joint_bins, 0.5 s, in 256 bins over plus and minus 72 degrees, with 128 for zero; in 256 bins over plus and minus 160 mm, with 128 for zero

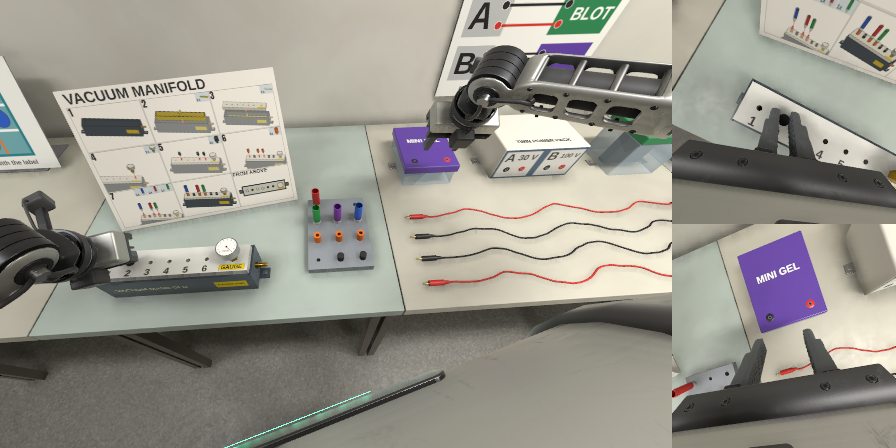R joints 73 71 -85 105 -122 66 61, 498 -387 165, 43 -16 -89, -35 -94 0, 50. L joints 30 58 -48 116 -143 72 52, 458 271 99, 48 1 -88, 2 -100 0, 13. Torso joints 475. Base. Head -18 54. Camera 110 -23 538, 56 -18 -81, -31 -95 0

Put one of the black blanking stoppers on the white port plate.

128 128 128 128 128 128 128 115 128 128 128 128 128 128 128 1 128 128 128 128 128 128
